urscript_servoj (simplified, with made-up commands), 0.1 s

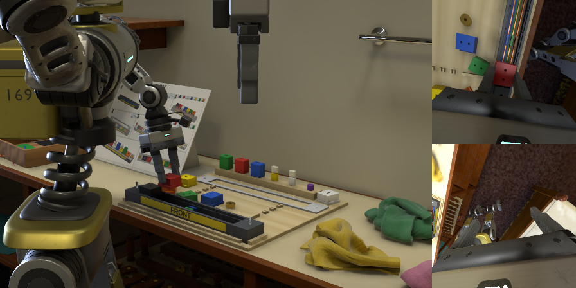R joints -3 114 32 113 -56 104 -145, 312 -345 1229, 0 0 -100, 0 -100 0, 110. L joints 65 124 -117 136 71 -35 -31, 150 389 880, 19 -17 -97, -69 -72 0, 38. Torso joints 473. Base. Camera 273 -1180 1361, 0 97 -24, 100 0 0
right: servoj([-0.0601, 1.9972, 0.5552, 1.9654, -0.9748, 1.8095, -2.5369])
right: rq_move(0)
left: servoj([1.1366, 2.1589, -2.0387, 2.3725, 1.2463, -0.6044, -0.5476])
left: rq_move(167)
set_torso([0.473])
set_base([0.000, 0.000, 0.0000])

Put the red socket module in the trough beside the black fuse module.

right: servoj([-0.0610, 1.9993, 0.5562, 1.9630, -0.9733, 1.8096, -2.5379])
left: servoj([1.1008, 2.2200, -2.0515, 2.3745, 1.2829, -0.5665, -0.6219])
left: rq_move(179)
